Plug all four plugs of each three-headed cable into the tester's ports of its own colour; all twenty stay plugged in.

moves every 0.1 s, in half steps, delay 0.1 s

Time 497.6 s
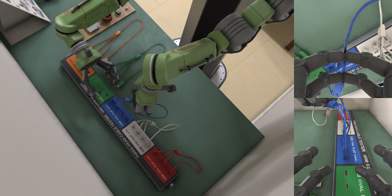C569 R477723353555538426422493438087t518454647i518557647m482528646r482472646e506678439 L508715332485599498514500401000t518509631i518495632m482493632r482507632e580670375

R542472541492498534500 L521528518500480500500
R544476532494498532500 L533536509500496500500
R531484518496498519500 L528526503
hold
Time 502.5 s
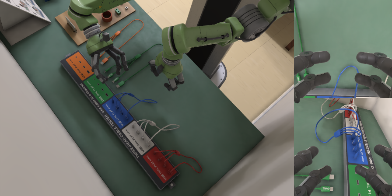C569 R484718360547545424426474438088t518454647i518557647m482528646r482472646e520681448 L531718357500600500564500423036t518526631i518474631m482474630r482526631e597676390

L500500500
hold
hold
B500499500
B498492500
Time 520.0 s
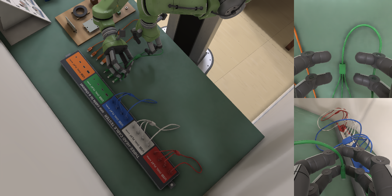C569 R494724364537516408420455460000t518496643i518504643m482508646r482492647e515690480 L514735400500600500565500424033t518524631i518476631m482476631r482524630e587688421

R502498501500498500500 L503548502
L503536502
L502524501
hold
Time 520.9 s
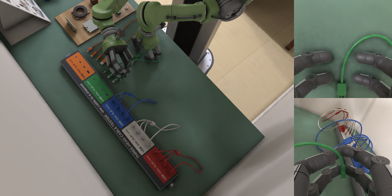C569 R494724364538516409420455459000t518496643i518504643m482508646r482492647e515690479 L515745400500600500565500424031t518523630i518477630m482477630r482523630e588691421

Li500505500
Lt500498500i500505500m500505500r500496500
Lt500498500i500505500m500505500r500496500
Li500505500r500496500
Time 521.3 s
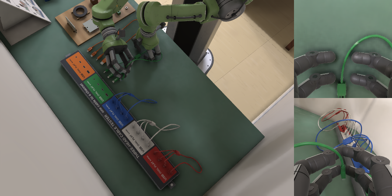C569 R494724364538516409420455459000t518496643i518504643m482508646r482492647e515690479 L515745400500600500565500424020t518519630i518483630m482483630r482518630e588691421

Lt500497500i500505500m500505500r500496500
Lt500497500i500505500m500504500r500496500
Lt500496500i500504500m500504500r500496500
Lt500496500i500504500m500504500r500496500
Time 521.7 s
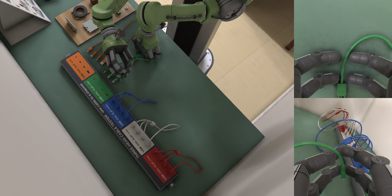C569 R494724364538516409420455459000t518496643i518504643m482508646r482492647e515690479 L515745400500600500565500424011t518515630i518489630m482488630r482513630e588691421

Lt500496501i500504501m500504501r500496501
Lt500496501i500504501m500504501r500496501
Lt500496500i500505500m500505500r500496500
Lt500496500i500505500m500505500r500495500
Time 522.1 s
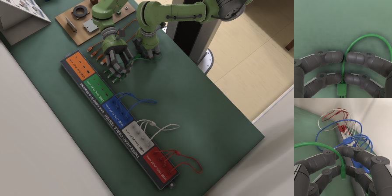C569 R494724364538516409420455459000t518496643i518504643m482508646r482492647e515690479 L515745400500600500565500424001t518510631i518493631m482492631r482509631e588691421

Lt500496500i500505500m500505500r500495500
Lt500496500i500505500m500505500r500495500
Lt500495499i500505499m500501499r500494499
Lt500497497i500505496m500506496r500494496
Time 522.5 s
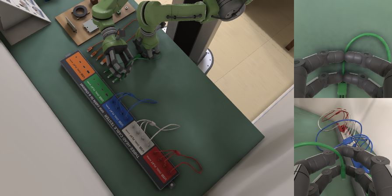C569 R494724364538516409420455459000t518496643i518504643m482508646r482492647e515690479 L515745400500600500565500424000t518508632i518495632m482493632r482508632e588691421

Lt500491494i500513491m500514491r500486491
Lt500487490i500520485m500521485r500480485
L502496501t500485489i500522483m500523483r500479484
L502482501
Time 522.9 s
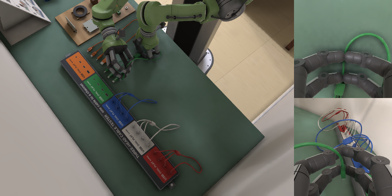C569 R494724364538516409420455459000t518496643i518504643m482508646r482492647e515690479 L515745400500600500565500424000t518508631i518495632m482493631r482507631e588691421

R492496494505498496500 L500470500m500522484
R475492479517494490500 L497464498
R459488468528490486500 L493462492
R453490463532488484500 L488462489
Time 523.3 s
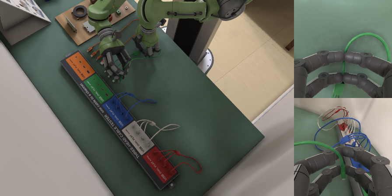C569 R489723360542522412420465452000t518496643i518504643m482508646r482492647e509688473 L514738399500600500565500424000t518508631i518495631m482494631r482507631e587689421

R453490463533488482500 L486462485
R454490461533488482500 L483462483
R456492463532488484500 L483460483
R458494462532488484500 L482460484
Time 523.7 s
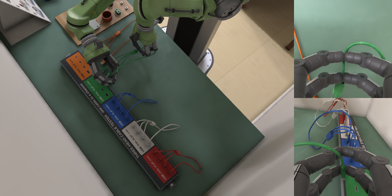C569 R480722352554535423421488440000t518496643i518504643m482508646r482492647e495681457 L510731395500600500565500424000t518508631i518495631m482494631r482507631e582686419

R470500463527490487500 L483460483
R489508467519494491500 L483462483
R504512478511496495500 L489470487
R507504490 L496484495
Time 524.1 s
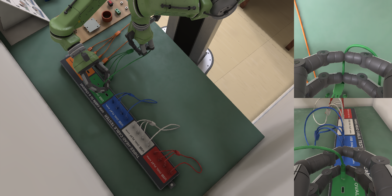C569 R476724346561541432425503434000t518496643i518504643m482508646r482492646e486674445 L507723392500600500565500424000t518508631i518495631m482494631r482507631e577682417

hold
hold
L500498503
hold
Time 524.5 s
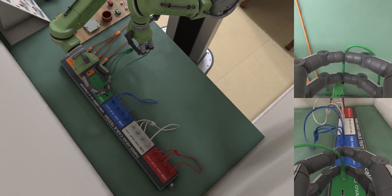C569 R477724346561541432425503434000t518496643i518504643m482508646r482492646e486674445 L507723392500600500565500424000t518508631i518495631m482494631r482507631e576682417

hold
hold
hold
hold
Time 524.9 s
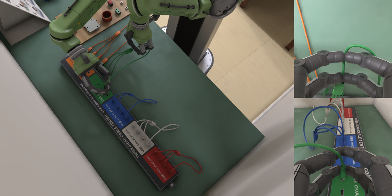C569 R477724346561541432425503434000t518496643i518504643m482508646r482492646e486674445 L506723392500600500565500424000t518508631i518495631m482494631r482507631e576682417

R506506502498502499500
R510512500
hold
hold
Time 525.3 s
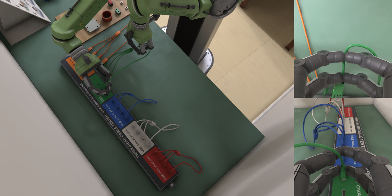C569 R478726345560540431424503435000t518496643i518504643m482508646r482492646e486675445 L506723392500600500565500424000t518508631i518495631m482494631r482507631e576682417

hold
hold
hold
R503498502
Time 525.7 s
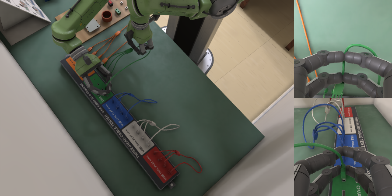C569 R478726345560540431424503435000t518496643i518504643m482508646r482492646e486675445 L506723392500600500565500424000t518508631i518495631m482494631r482507631e576682417

hold
hold
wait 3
R502500501
R502504501
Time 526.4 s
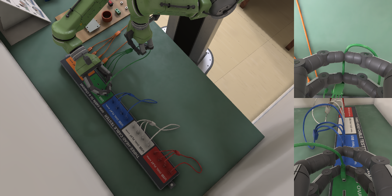C569 R478726345560540431424503435000t518496643i518504643m482508646r482492646e486675445 L506723392500600500565500424000t518508631i518495631m482494631r482507631e576682417

R502508501
R503508502
R503508502
R503508502
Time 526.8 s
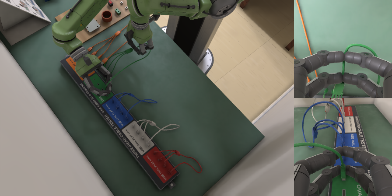C569 R478727346560540431424502435000t518496643i518504643m482508646r482492646e486675445 L506723392500600500565500424000t518508631i518495631m482494631r482507631e576682417

R503508502500500500500
hold
hold
hold
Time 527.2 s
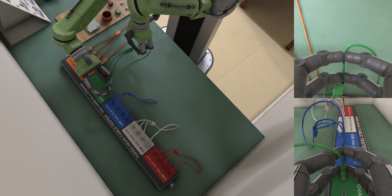C569 R478727345560540431424502435000t518496643i518504643m482508646r482492646e486675445 L506723392500600500565500424000t518508631i518495631m482494631r482507631e576682417

R503510502
R505516504
R505520504
R505522504m500446444
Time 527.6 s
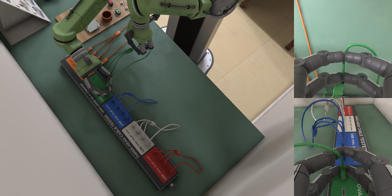C569 R478728345560540431424502435000t518496643i518504643m482508646r482492646e486675444 L506723392500600500565500424000t518508631i518495631m482494631r482507631e576682417

R505522504
R506524505
hold
Rr500554443
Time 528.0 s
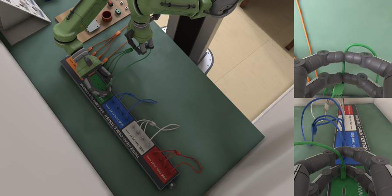C569 R478730345560540431424501435000t518496643i518504643m482508646r482492646e485675444 L507723392500600500565500424000t518508631i518495631m482494631r482507631e576682417

hold
hold
hold
hold
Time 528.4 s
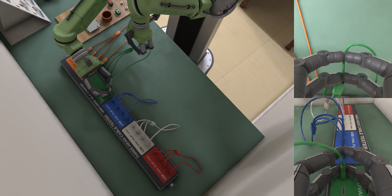C569 R478730345560540431424502435000t518496643i518504643m482508646r482492646e485675444 L507723392500600500565500424000t518508631i518495631m482494631r482507631e576682417

hold
R505506504
R503500502
R503500502
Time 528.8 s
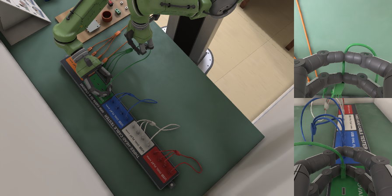C569 R478729345560540431424502435000t518496643i518504643m482508646r482492646e485675444 L506723392500600500565500424000t518508631i518495631m482494631r482507631e576682417

R503500502
hold
hold
Rt501532477i500454459m500449453r500551452
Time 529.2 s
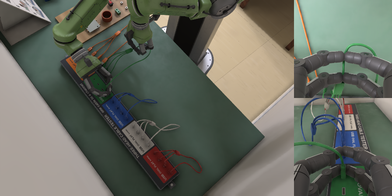C569 R478729345560540431424502435000t518496643i518504643m482508646r482492646e486675444 L506723392500600500565500424000t518508631i518495631m482494631r482507631e576682417

Rt500500498i500485491m500478485r500522485
Rt500465504i500519504m500511498r500489498
Rt500465504i500525506m500511498r500489498
Rt500466502m500511497r500488497
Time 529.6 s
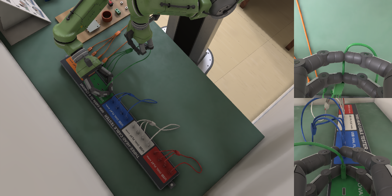C569 R478730345560540431424502435027t518471647i518514646m482514644r482487644e486675444 L506723392500600500565500424000t518508631i518495631m482494631r482507631e576682417

Ri500526504m500516500r500483501
Ri500523500m500513502r500487502
Ri500521498m500508503r500492503
Ri500520497m500502503r500498502
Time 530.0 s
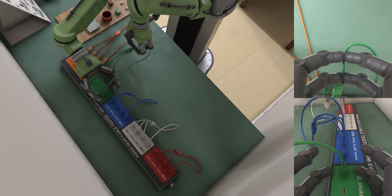C569 R478730346560540431424502435073t518454646i518543650m482529645r482472645e486675444 L506723392500600500565500424000t518508631i518495631m482494631r482507631e576682417

Ri500515497
hold
R502498501
hold
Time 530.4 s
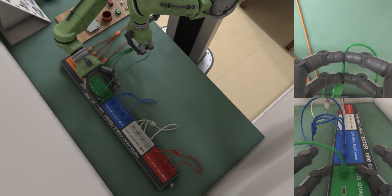C569 R478730346560540431424502435087t518454646i518557647m482528647r482472646e486675444 L506723392500600500565500424000t518508631i518495631m482494631r482507631e576682417

hold
hold
R487488518 L495462494495500506500
R472478534 L485426484492502511500
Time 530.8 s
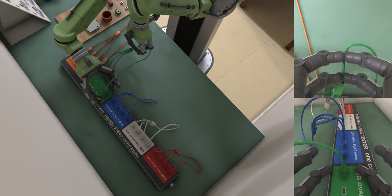C569 R477729346560540431424502435087t518454646i518557647m482528647r482472646e485675445 L506721391499600499565500424000t518508631i518495631m482494631r482507631e576681417

R462470549 L472414464489508512500
R457468555 L467432446491516509500
R452466559 L461458424495524506500
R449466557 L458484412498528503500
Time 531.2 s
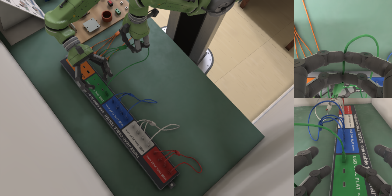C569 R468723357560540431424502435087t518454646i518557647m482528647r482472646e484675452 L499706381491599495557500418000t518508631i518495631m482494631r482507631e569674412

R442472549500504500500 L456500411499528502500
R434478539500510500500 L459504418499526502500
R427490521500518503500 L458506425499524502500
R423500503500526503500 L459508430499522502500
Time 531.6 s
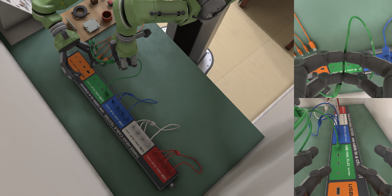C569 R454718365555541427419502441087t518454646i518557647m482528647r482472646e480674455 L490707363491600497541501409000t518508631i518495631m482494631r482507631e559670402

R423508493502530504500 L458508432499520502500
R427508491501528506500 L462508437498518503500
R453504493499518504500 L477504461
L493502485499504502500
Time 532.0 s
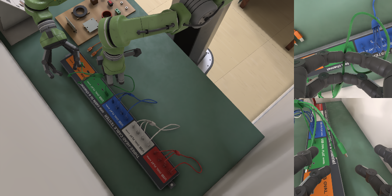C569 R439720363540542419410500456087t518454646i518558647m482528647r482472646e476673456 L482709351490599497529501404000t518508631i518495631m482494631r482507631e551666394

hold
hold
hold
hold
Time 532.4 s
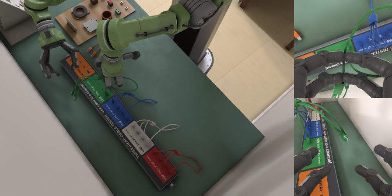C569 R439720363539542418410500457087t518454646i518558647m482528647r482472646e476673456 L482709351490599497529500404000t518508631i518495631m482494631r482507631e551666394

hold
R504500498
hold
hold
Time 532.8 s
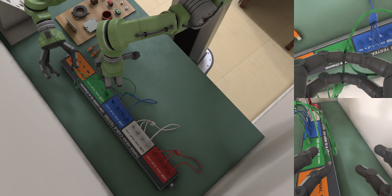C569 R439721363539542418410500457087t518454646i518558647m482528647r482472646e476673456 L482709351490599497529500404000t518508631i518495631m482494631r482507631e551666394

hold
hold
hold
hold
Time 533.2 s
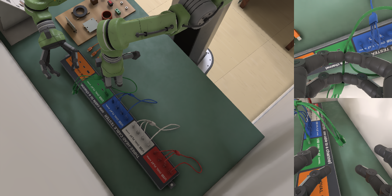C569 R439720363539542418410500457087t518454646i518558647m482528647r482472646e476673456 L482709351490599497529500404000t518508631i518495631m482494631r482507631e551666394

hold
hold
hold
hold
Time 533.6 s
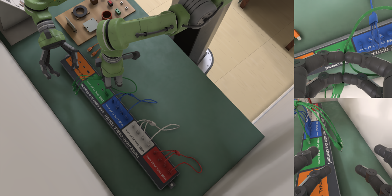C569 R439720363539542418410500457087t518454646i518558647m482528647r482472646e476673456 L482709351490599497529500404000t518508631i518495631m482494631r482507631e551666394

hold
hold
hold
hold
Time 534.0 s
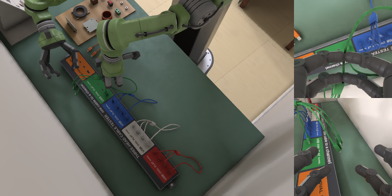C569 R439720363539542418410500457087t518454646i518558647m482528647r482472646e476673456 L482709351490599497529500404000t518508631i518495631m482494631r482507631e551666394

hold
hold
R522496484503492512500t500506500i500494500m500498500r500502500
R539496467508484526500t500512500i500489500
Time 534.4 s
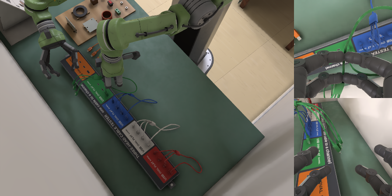C569 R440721362540544419411498455086t518455646i518557647m482528647r482472646e477673455 L482709351490599497529500404000t518508631i518495631m482494631r482507631e551666394

R550496455508480533500t500513500i500488500
R550498452508480533500t500512500i500488500
R544504443506482529500t500505500i500488500
R534506436506486526500t500504500i500488500
